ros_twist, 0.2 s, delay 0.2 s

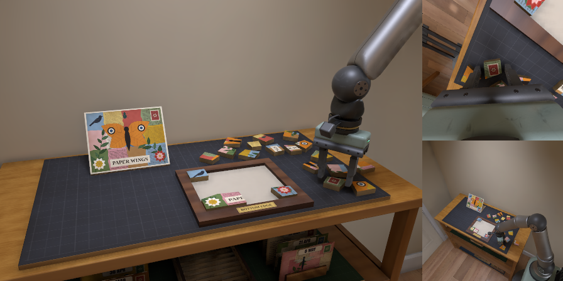R 437 -70 41, 0 0 -100, 58 -81 0, 55. Base. Camera 942 545 449, -28 -87 -40, -95 30 1

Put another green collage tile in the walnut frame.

twist: {linear: {x: 0.001, y: 0.002, z: -0.004}, angular: {x: 0.00, y: 0.00, z: 0.00}}
gripper: {position: 0.055}
cmd_vel: {linear: {x: 0.000, y: 0.000}, angular: {z: 0.00}}
